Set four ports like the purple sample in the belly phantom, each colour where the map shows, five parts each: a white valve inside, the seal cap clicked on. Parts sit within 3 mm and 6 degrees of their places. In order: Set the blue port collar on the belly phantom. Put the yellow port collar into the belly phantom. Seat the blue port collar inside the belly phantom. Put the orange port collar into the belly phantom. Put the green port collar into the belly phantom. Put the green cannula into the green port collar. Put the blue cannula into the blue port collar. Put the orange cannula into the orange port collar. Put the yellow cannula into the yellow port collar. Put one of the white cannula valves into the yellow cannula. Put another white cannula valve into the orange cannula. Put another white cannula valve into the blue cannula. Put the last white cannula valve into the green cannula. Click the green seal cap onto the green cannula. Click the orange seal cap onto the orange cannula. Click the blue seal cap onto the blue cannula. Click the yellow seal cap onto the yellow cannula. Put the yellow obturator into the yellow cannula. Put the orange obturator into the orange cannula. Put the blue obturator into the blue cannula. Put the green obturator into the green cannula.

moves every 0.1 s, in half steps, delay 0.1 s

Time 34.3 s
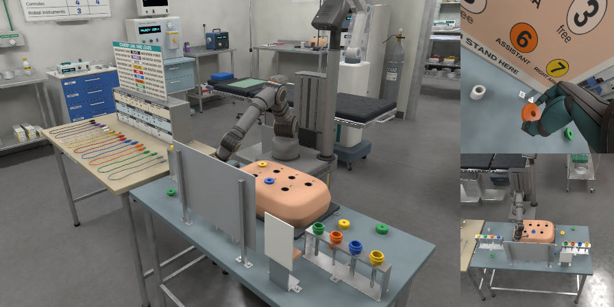C524 R472664531500600500406500466021t513515605i512561605m505537555e541587598

R617434561501540498500
R628456566501540498500
R634472571501540498500m500501499
R636482572501540498500
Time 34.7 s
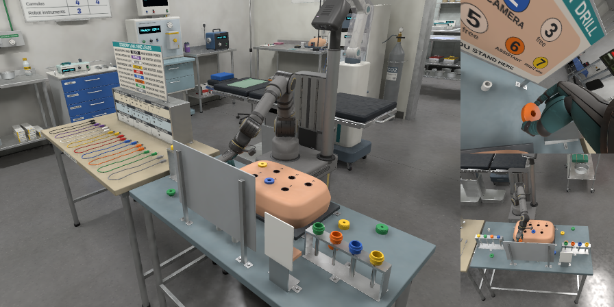C524 R490653539500600500401500485021t513515605i513561606m505537554e552578608

R637488573501540498500
R637490573503540500500
R638490572503540500500
R638490572503540500500
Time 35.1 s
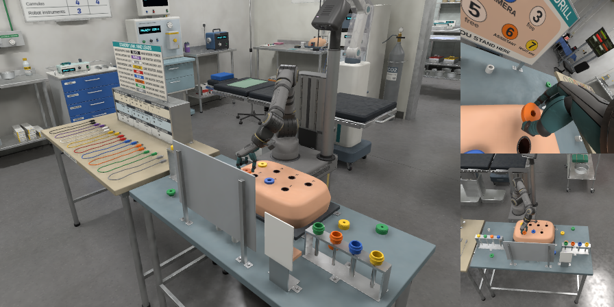C524 R511651550500600499400500506022t513515605i513561606m505538553e558574620

R635490569503536500500
R629492567503532500500
R609498558503526500500
R581506545
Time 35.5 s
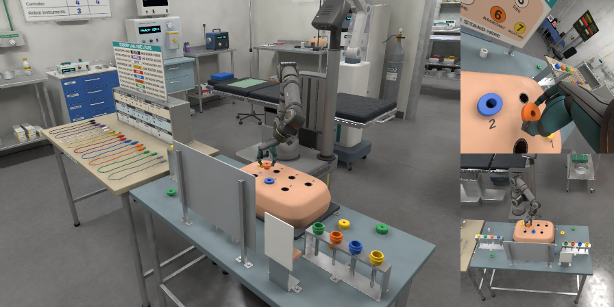C524 R532649560500600500403500524022t513515605i513561606m505538553e559572628

R551514528501510498500
R528522516
R512522507
R503518502
